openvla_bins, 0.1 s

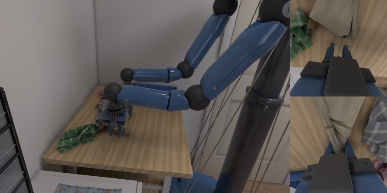R -108 88 1089, -7 89 44, -99 -10 5, 36. L -134 165 870, -5 82 57, 99 9 -5, 30. Base. Camera 583, 6 -90 -44

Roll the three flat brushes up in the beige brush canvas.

128 128 128 128 128 128 108 128 128 129 119 127 128 76 128 128 128
